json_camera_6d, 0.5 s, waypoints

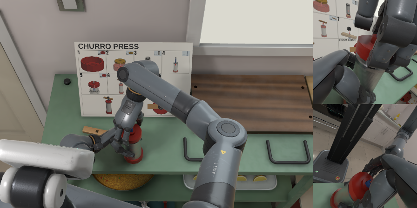R -81 93 1196, 0 55 83, -56 69 -46, 66, tips 16 5 124, 27 87 125, 6 87 125, -13 40 67. L -78 147 1277, 76 51 41, -26 81 -53, 47, tips 17 -14 124, 26 -76 124, 6 -80 125, -14 -43 56. Base. Camera 1223, 0 -55 -84
{"right": {"position": [-0.081, 0.093, 1.196], "rotation": [0.826, 0.471, -0.310, -0.564, 0.687, -0.457], "gripper": 0.066, "thumb": [0.016, 0.005, 0.124], "index": [0.027, 0.087, 0.125], "middle": [0.006, 0.087, 0.125], "ring": [-0.013, 0.040, 0.067]}, "left": {"position": [-0.078, 0.147, 1.277], "rotation": [0.599, -0.296, -0.744, -0.261, 0.806, -0.531], "gripper": 0.047, "thumb": [0.017, -0.014, 0.124], "index": [0.026, -0.076, 0.124], "middle": [0.006, -0.080, 0.125], "ring": [-0.014, -0.043, 0.056]}, "base": [0.000, 0.000, 0.000]}

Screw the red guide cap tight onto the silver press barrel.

{"right": {"position": [-0.080, 0.092, 1.198], "rotation": [0.030, 0.834, -0.551, -1.000, 0.027, -0.013], "gripper": 0.048, "thumb": [0.018, 0.030, 0.122], "index": [0.026, 0.074, 0.125], "middle": [0.006, 0.075, 0.124], "ring": [-0.013, 0.040, 0.062]}, "left": {"position": [-0.077, 0.147, 1.277], "rotation": [0.604, -0.294, -0.740, -0.260, 0.805, -0.532], "gripper": 0.033, "thumb": [0.019, -0.040, 0.119], "index": [0.027, -0.064, 0.122], "middle": [0.004, -0.065, 0.121], "ring": [-0.013, -0.042, 0.057]}, "base": [0.000, 0.000, 0.000]}
